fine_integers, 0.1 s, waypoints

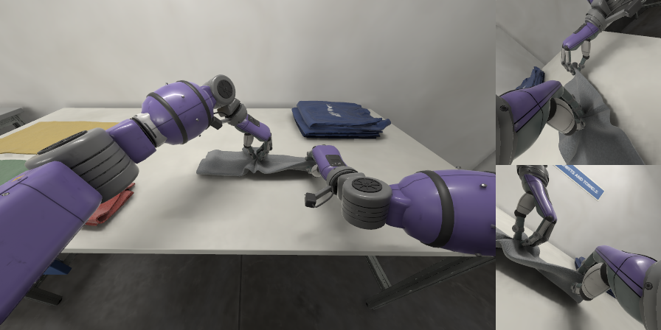R 589 -188 845, 61 0 -79, 79 0 61, 3, tips 18 41 122, 20 59 126, 4 59 124, -13 55 122. L 637 -29 846, 8 0 -100, 0 100 0, 4, tips 16 -39 123, 21 -58 125, 4 -58 125, -12 -53 122. Base. Head 0 40. Camera 209 0 1169, 76 0 -64, 0 -100 0
58903,-18774,84487,18455,18390,6301,272,1770,4087,12241,2041,5865,12558,416,5852,12448,-1277,5454,12209,63681,-2900,84598,59,30601,61,407,1569,-3901,12341,2120,-5797,12511,443,-5820,12470,-1226,-5311,12192,0,0,0,-1,7007

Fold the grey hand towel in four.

58880,-19806,83795,18331,18270,6460,0,1672,5356,11705,1997,4613,12098,434,5465,12262,-1246,5541,12111,63684,-3816,83707,64,30583,57,59,1663,-5568,11681,2044,-4725,12103,419,-5388,12294,-1227,-5392,12191,1,17,1,-123,7006
